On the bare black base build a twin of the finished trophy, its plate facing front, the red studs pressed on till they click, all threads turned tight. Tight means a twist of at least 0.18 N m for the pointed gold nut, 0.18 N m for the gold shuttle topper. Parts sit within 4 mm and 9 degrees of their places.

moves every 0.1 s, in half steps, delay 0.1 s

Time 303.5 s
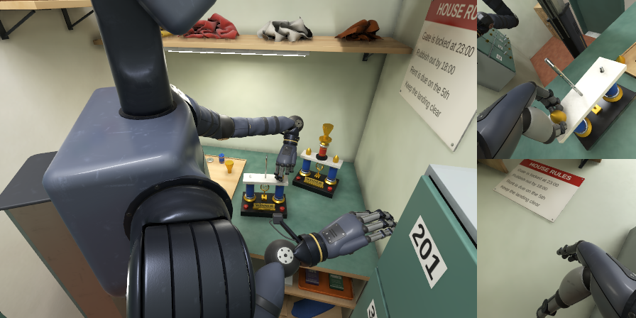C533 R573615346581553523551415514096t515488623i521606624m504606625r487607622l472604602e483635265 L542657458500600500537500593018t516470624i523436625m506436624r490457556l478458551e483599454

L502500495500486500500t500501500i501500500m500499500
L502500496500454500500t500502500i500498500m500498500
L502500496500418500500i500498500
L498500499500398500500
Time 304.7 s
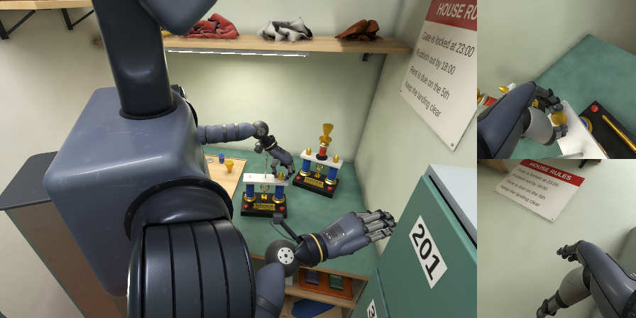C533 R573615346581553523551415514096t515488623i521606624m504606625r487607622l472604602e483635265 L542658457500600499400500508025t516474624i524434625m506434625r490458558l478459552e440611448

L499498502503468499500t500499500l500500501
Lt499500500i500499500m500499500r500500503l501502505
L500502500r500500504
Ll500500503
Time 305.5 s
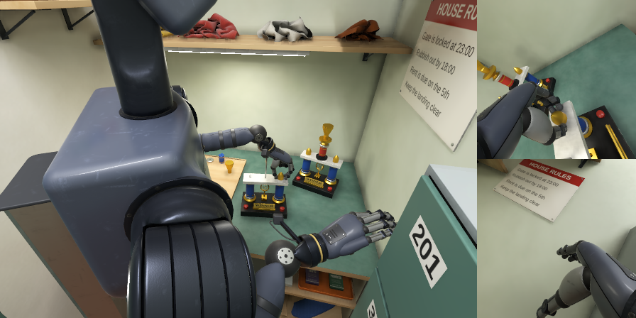C533 R573615346581553523551415514096t515488623i521606624m504606625r487607622l472604602e483635265 L542657457500600500400500497021t515472624i524436625m506435625r490459565l478461560e439613446

L500500500500534500500t502478492i499509497m500508496l501500497
L502500501500552500500t502480493i499507498r500500497
L502500501500574500500t501480493i499507498m500508497r500500497l501500497e534474531
L502498501500588500500
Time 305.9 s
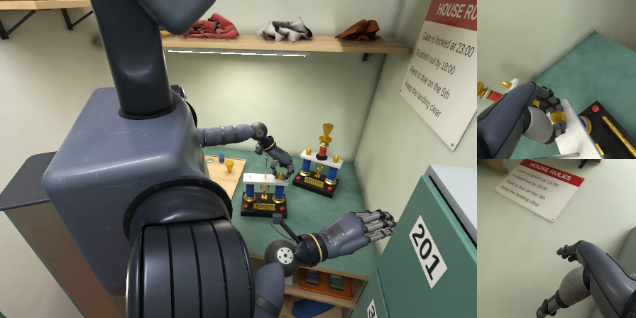C533 R573615346581553523551415514096t515488623i521606624m504606625r487607622l472604602e483635265 L542658457500600500406500534016t517468623i523438624m506436624r490459562l479461556e443608452

L504498500500592500500t499482494r500500497l500499498
L504498500500594500500t498483494i499506498m500507497l500500498
L503498499498594499500t498484495m500506498r500499497l500500498
L503498499498594499500t498485495i499505499l500499498
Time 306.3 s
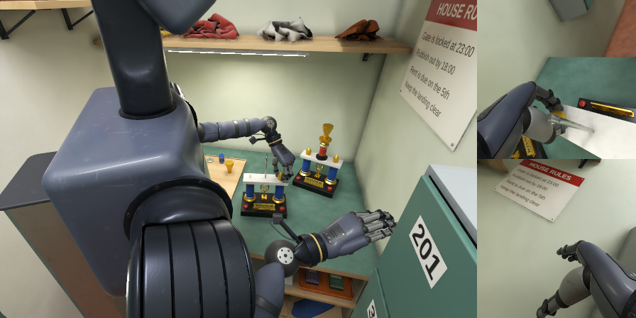C533 R573615346581553523551415514096t515488623i521606624m504606625r487607622l472604602e483635265 L542658457500600500449500586016t517469624i523438624m506436624r490459559l479461553e459605455

L503498497500594500500r500499498
L503498497500596500500t497486496m500505498l500499499
L503498497499596502500t497487496i499504499r499499499l500499499
L503498497499582502500t497488496r499499499
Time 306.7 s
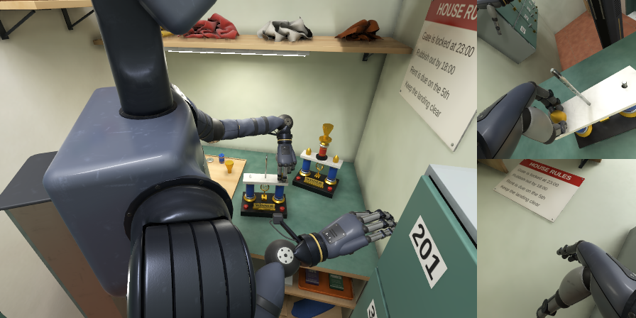C533 R573615346581553523551415514096t515488623i521606624m504606625r487607622l472604602e483635265 L542658457500600500517500599017t517469624i523438625m506436624r490458557l478459552e478601454

L503498497500548500500m500504498l500499499
Lr500499499
Lt497489497
Lt497488496m500505498
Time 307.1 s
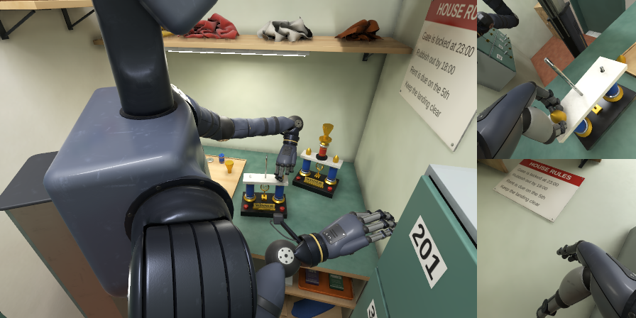C533 R573615346581553523551415514096t515488623i521606624m504606625r487607622l472604602e483635265 L542657457500600500537500593017t516469624i523437625m506436624r490457556l478458551e482600453

Lt498492498i500503499m500503499
L504498495502494501500t500498500i500501500m500501500e496496505
L502498495502476501500t500501500i500499500m500499500
L502500496500442500500t500501500i500498500m500498500
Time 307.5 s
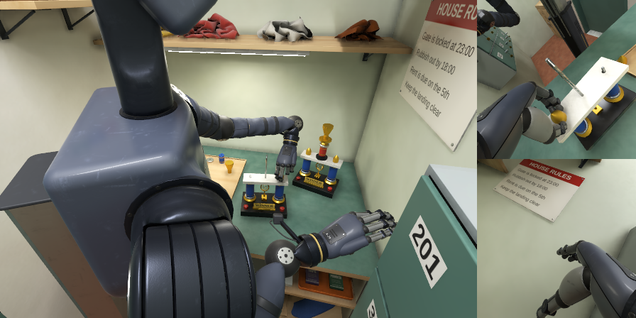C533 R574615346581553523552416514096t515488623i521606624m504606625r487607622l472604602e483635265 L542657457500600501530500595020t517471624i524437625m506435624r490457556l478458551e481600454

L501500498498410499500
L500500500500398500500m500501500
L498500499500396500500
L496500498501394498500t501498499m500501500
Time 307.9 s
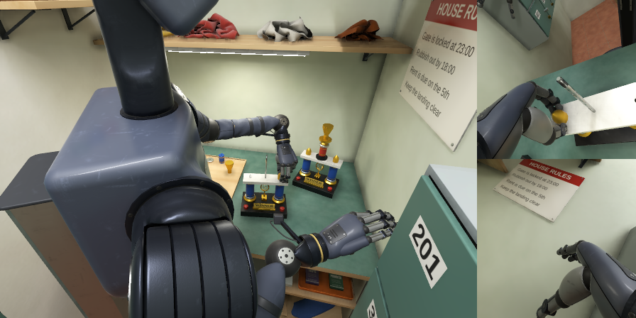C533 R574615346581553523552416514096t515488623i521606624m504606625r487607622l472604602e483635265 L542658457499600500460499592022t516472624i524435625m506435624r490457556l478458551e463604456

L499498497501396498500t501497499
L501498498501398498500
L502500496499400497500e427516478
L502500496499398497500t502497499e446556443
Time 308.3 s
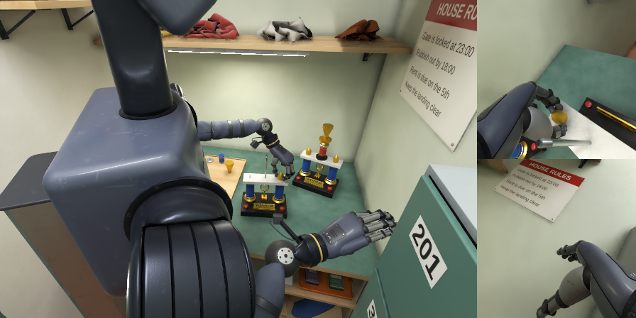C533 R573615346581553523551415514096t515488623i521606624m504606625r487607622l472604602e483635265 L542657457499600500408499538022t516472624i524435625m506435624r490457556l478458551e444605454

L501500498501406498500e467568431
L500498500501442498500
hold
L502500501502496501500t501496499
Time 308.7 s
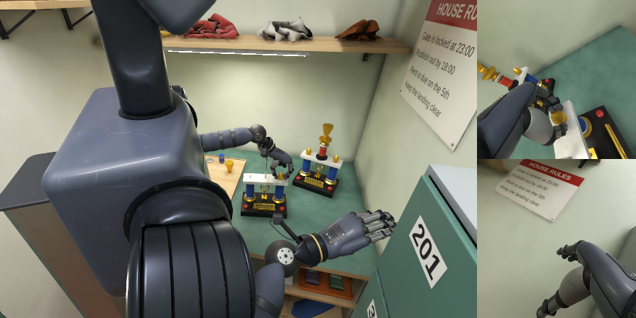C533 R573615346581553523551415514096t515488623i521606624m504606625r487607622l472604602e483635265 L542657457501600500400501495022t517472624i524435625m506435624r490457556l478458551e439614445

hold
hold
L502500501500506500500t498502501i500502501m500502501r500503510l501503509
L503500499500514500500t498495500i500501500m500501500l501503508
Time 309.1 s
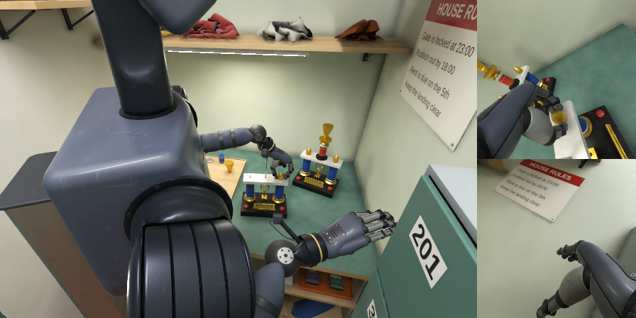C533 R573615346581553523551415514096t515488623i521606624m504606625r487607622l472604602e483635265 L542657457501600500400501496022t518472624i524436625m506435625r490458558l478460553e440614445

L500502500500532500500t499485496i499506498m500506498r500501505l501501504
L500502500500550500500t500482494i499507497m500506497r500500497l500499498
L501502503500570500500t500482494m500507497r500500497l501500497e531472534
L502500501500586500500t500481494i499507498m499508497r500500497l501499498
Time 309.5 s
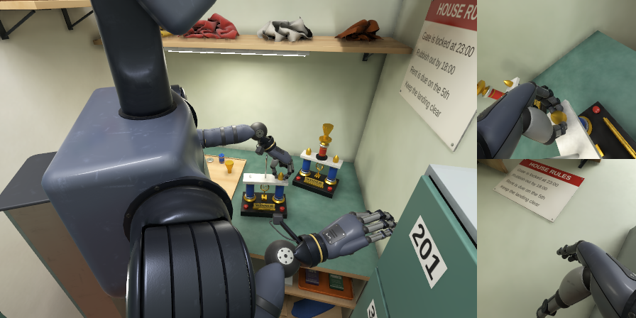C533 R573615346581553523551415514096t515488623i521606624m504606625r487607622l472604602e483635265 L542657457500600500405500531018t517470623i524437624m506437624r490460562l479460556e443609451

L503500499500592500500t500481494i499508498r500500497l501499498
L503500499500594500500t499480493l500500498
L503500499500596500500t499479493i499509497m500509497r500499497l500500498
L503500499500596500500t498481494l500500498
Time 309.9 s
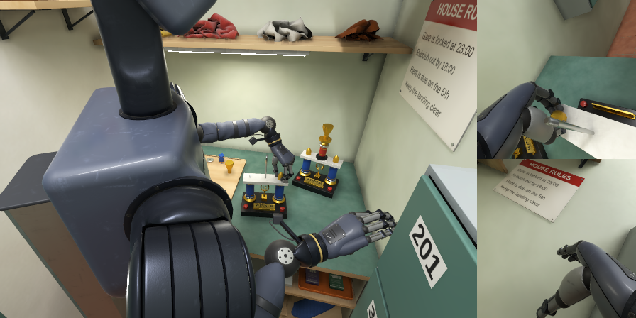C533 R573615346581553523551415514096t515488623i521606624m504606625r487607622l472604602e483635265 L542657457500600501446500584016t518469624i524438624m505437624r490459559l479460553e458605455

L503500499499594502500t497483495i498507498m501508497r500499498l500499498
L503500497499594502500t497485495i498506498m501507497r500499498
L503500497499594502500t496487496i499505499m501506498l500499499
L503500497499588502500t496488497m500505499r499499499
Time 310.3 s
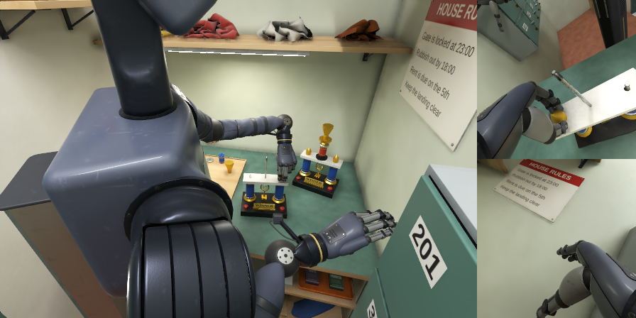C533 R573615346581553523551415514096t515488623i521606624m504606625r487607622l472604602e483635265 L542657457500600500513500599017t518469624i524438625m506437624r490458556l478459551e477602454

L503498499500556500500t496489497i499505499r499499500
L501498498500522500500t495490497i499505499
Lt495492498i499504499m500503499r500499500
L501500498t495493498i499503499
